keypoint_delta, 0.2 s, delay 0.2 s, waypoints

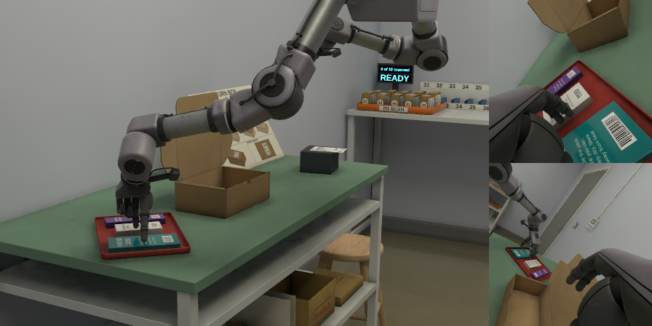R 118 211 2078, -30 93 -22, -74 -38 -55, 74, tips 15 2 124, 25 91 126, 5 91 125, -11 40 66, -27 38 60. L -234 484 1560, 0 100 0, 22 0 -98, 93, tips 15 7 124, 25 -101 125, 5 -100 125, -11 -40 66, -27 -38 59. Base. Camera 1379, 0 21 98, 100 0 0

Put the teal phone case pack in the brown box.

R500499499497499498504502503t500501500i500500500m500500500r500500500l500500500 L501501501498500504500500495t500500500i500500500m500500500r500500500l500500500 B500500500
